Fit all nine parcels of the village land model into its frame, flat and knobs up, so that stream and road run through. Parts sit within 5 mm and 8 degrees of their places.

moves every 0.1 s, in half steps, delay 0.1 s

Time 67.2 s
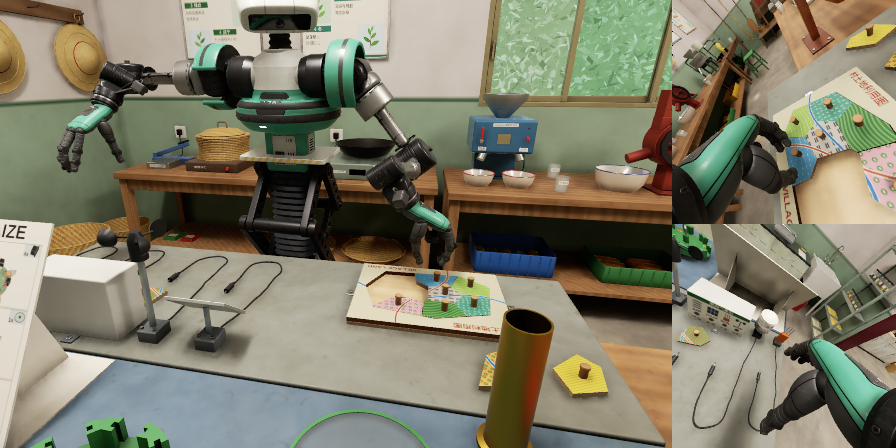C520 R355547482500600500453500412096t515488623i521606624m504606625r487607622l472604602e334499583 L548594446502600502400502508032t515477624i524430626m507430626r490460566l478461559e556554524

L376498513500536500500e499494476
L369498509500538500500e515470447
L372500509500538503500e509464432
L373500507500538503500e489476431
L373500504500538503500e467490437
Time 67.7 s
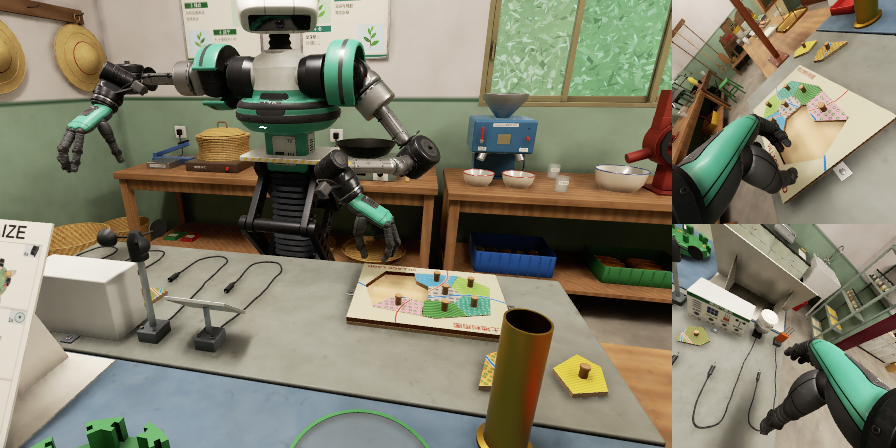C520 R354547482500600500453500412096t515488623i521606624m504606625r487607622l472604602e334499583 L515594449502600501409502541032t515477624i524430626m507430626r490460566l479461560e555550511

L371500500500538503500e446506446
L369498496500540503500e433516456
L369500493500540503500e425520462
L370500492500538503500e421516464
L372498489499538502500e420510466
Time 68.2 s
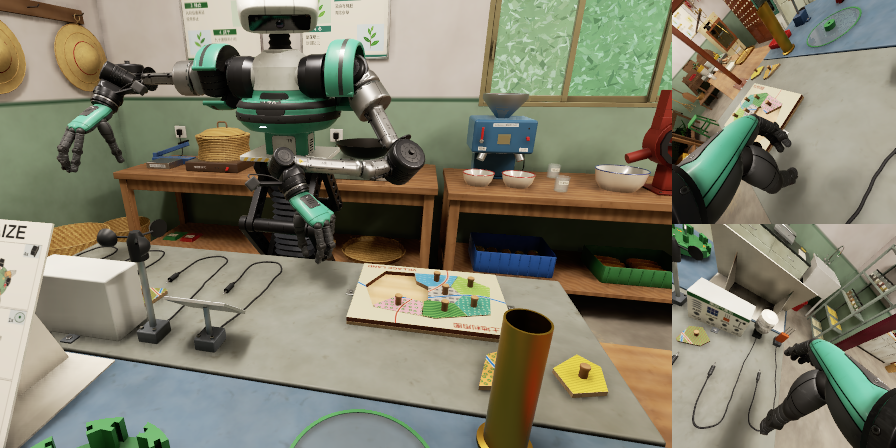C520 R354547482500600500453500412096t515488623i521606624m504606625r487607622l472604602e334499583 L479594450501600501429500571032t515477624i524430626m507430626r490460566l479461560e536553499

L372498486499540502500e418504467
L372500483500540503500e417498469
L371498480500538503500e416492473
L372498476499538502500e415486475
L374498474499538502500e414480479
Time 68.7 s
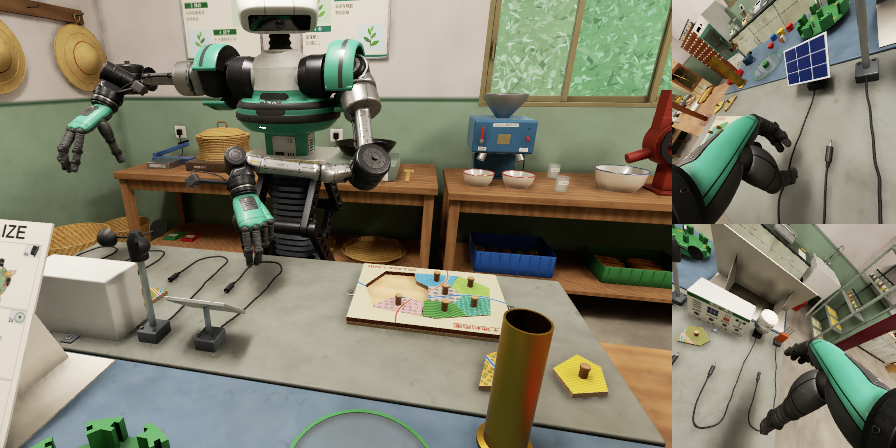C520 R354547482500600500453500412096t515488623i521606624m504606625r487607622l472604602e334499583 L444594446501600501459500591032t515477624i524430626m507430626r490460566l479461560e513552491

L373500472500538503500e413476483
L373498469500540503500e412470488
L377500467500538503500e411464492
L383500466499536504500e412452490
L400502470499530504500e425444488
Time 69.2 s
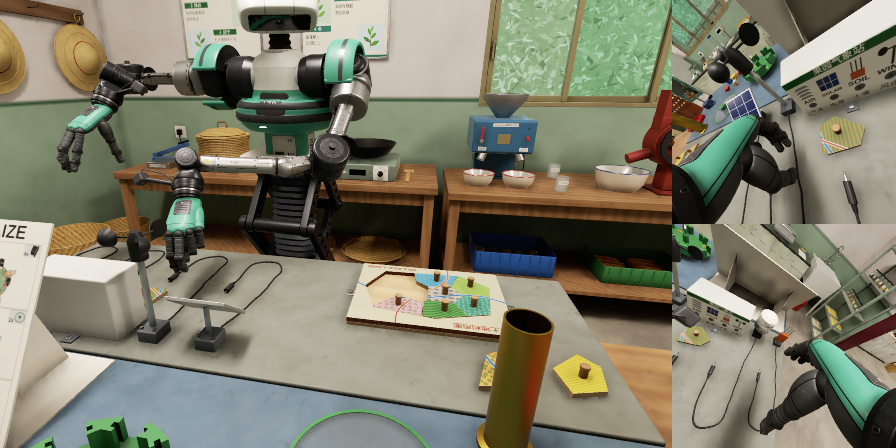C520 R354547482500600500453500412096t515488623i521606624m504606625r487607622l472604602e334499583 L409594439501600501494499600032t515477624i524430626m507430626r490460566l479461560e487542488

L425504475500524503500e438446491
L456514482499514502500e457462496
L479520488499506502500e476478498
L492520494500502503500e490490500
L500514497e497496500
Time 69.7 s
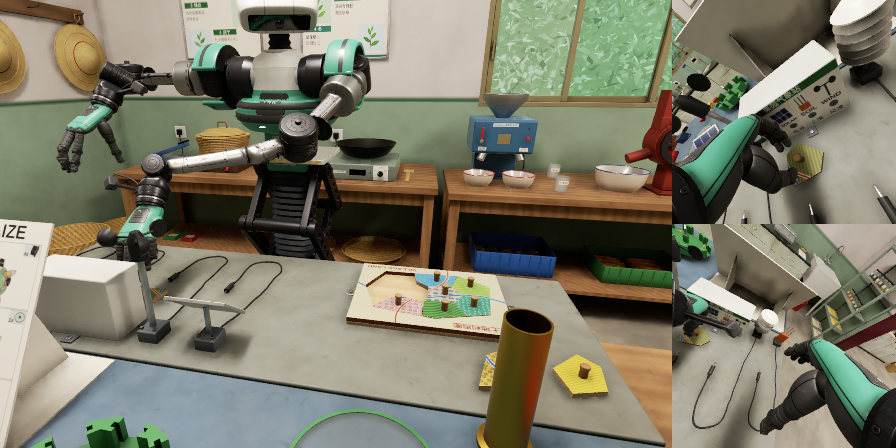C520 R354547482500600500453500412096t515488623i521606624m504606625r487607622l472604602e334499583 L394597435501600501511499599032t515477624i524430626m507430626r490460566l479461560e476533488

L501506498e500498500
hold
hold
hold
L501512498t500497500i500504500m500504500e496496502
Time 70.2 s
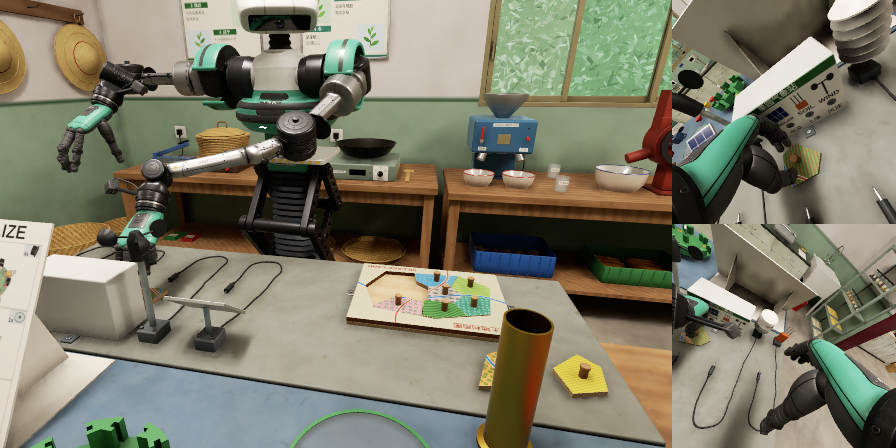C520 R354547482500600500453500412096t515488623i521606624m504606625r487607622l472604602e334499583 L394599434500600501510499599032t515477624i524430626m507430626r490460566l479461560e476532488

L501526496t500494500i500506500m500507500e489494504
L500528497i500506500e487498507
L498524499t500495500i500507500m500507499
L500516500t500496500i500506500m500507499
L500508500t500496500i500507500m500506500
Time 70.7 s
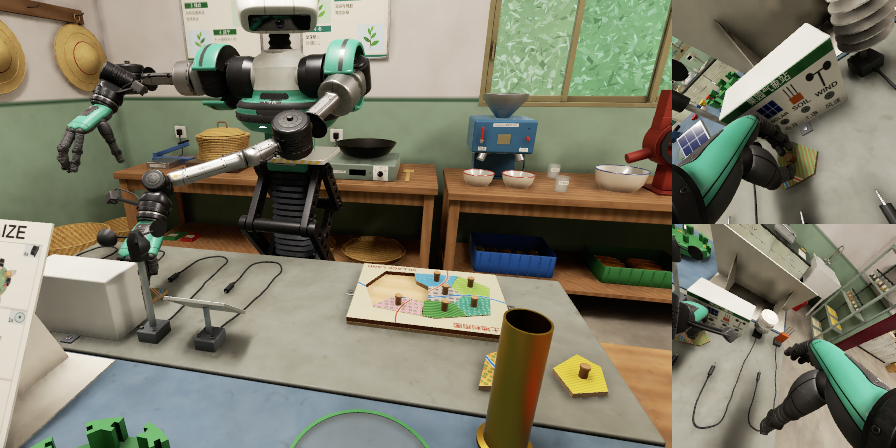C520 R354547482500600500453500412096t515488623i521606624m504606625r487607622l472604602e334499583 L394605434500600501510499599015t515470625i524439626m507441625r490460566l479461560e473532490

Lt500495500i500507500m500505500
L500500500t500495500i500507500m500505500
Lt500500499i500503499m499506500
Lt501497499i499503499m499501499r500500499l500500499
Lr500500498l500499498
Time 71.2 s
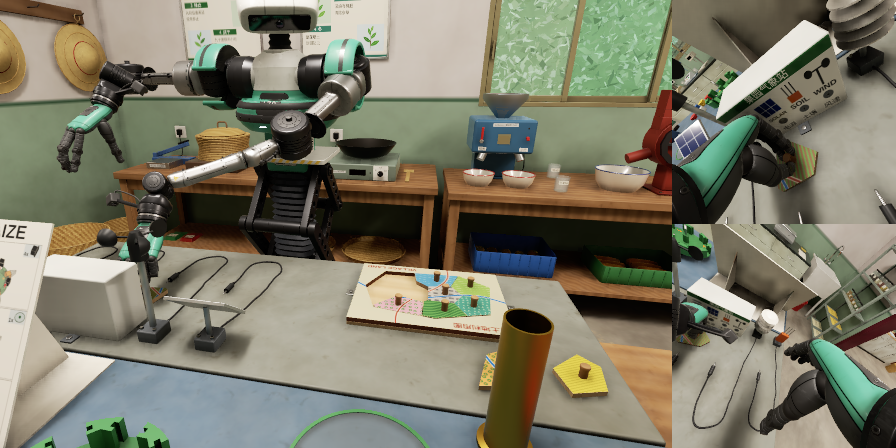C520 R354547482500600500453500412096t515488623i521606624m504606625r487607622l472604602e334499583 L394605434500600501510499599007t515468624i524446626m506447626r490460566l479461559e473532490

Li499502499
L502498501r500499498
L502488501
L502476501
L512456504500504500500
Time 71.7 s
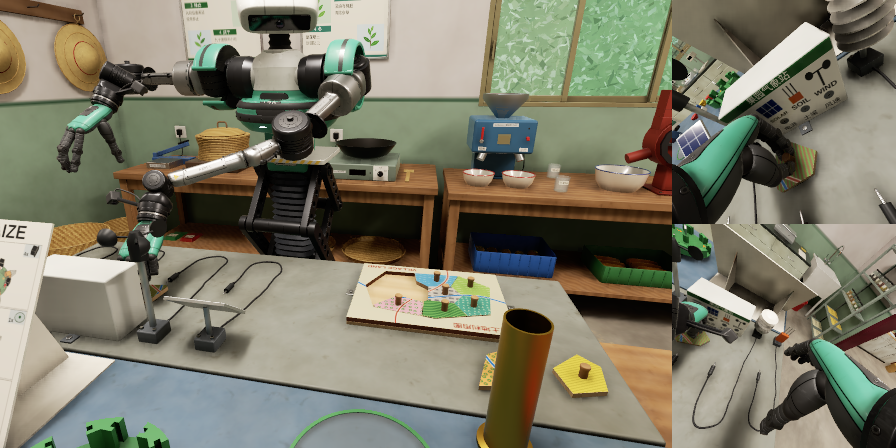C520 R354547482500600500453500412096t515488623i521606624m504606625r487607622l472604602e334499583 L394603434500600501510499599006t515467624i524445626m506445625r490459563l478460558e474532489

L528440507500510500500e568486452
L554444513500518500500e598486446
L580460522500528500500e626494453
L607478528500536500500t499497499l500500499e650498465
L625492530501542498500e663494481
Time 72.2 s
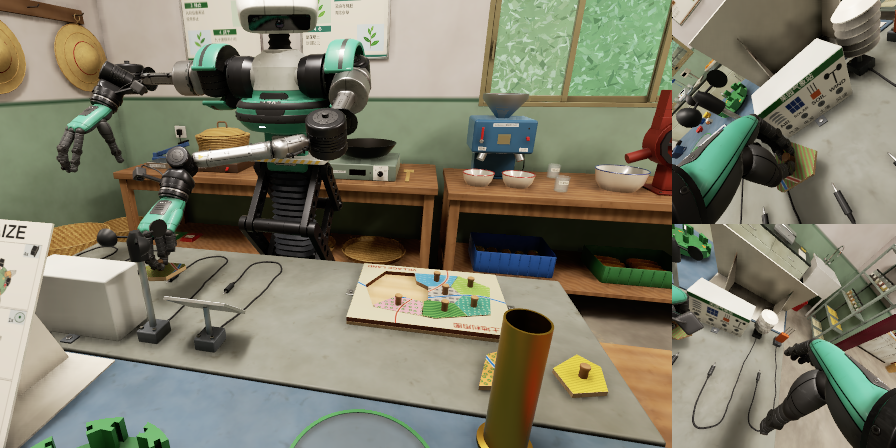C520 R354547482500600500453500412096t515488623i521606624m504606625r487607622l472604602e334499583 L411591438499600499530501595006t515467624i524445626m506445625r490459563l478460557e503530476

L632500528501544498500e663486499
L632500525503544500500e658476515
L632502522503544500500e649466529
L633502518502546501500e639456541
L634500513500546500500e626448551
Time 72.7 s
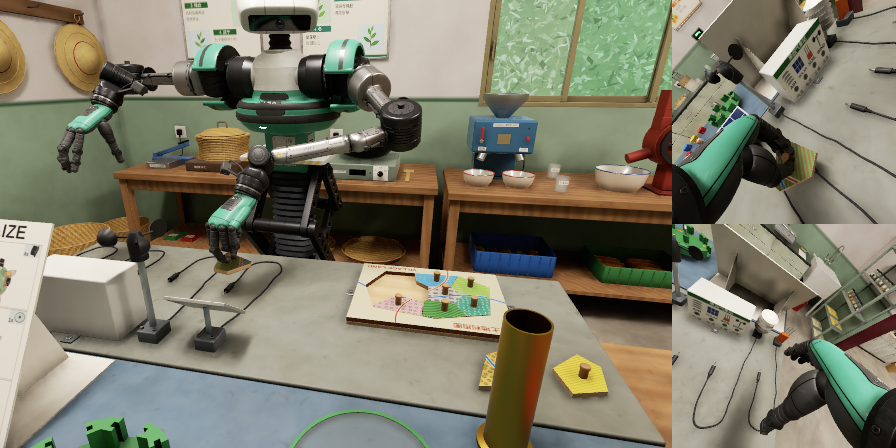C520 R354547482500600500453500412096t515488623i521606624m504606625r487607622l472604602e334499584 L447591443499600499566501575006t514466624i524445626m506445625r490459563l478460557e545523480

L633500511500544500500
L627500506503544500500
L621500503503542500500
L618498498502540501500
L613500494500538503500
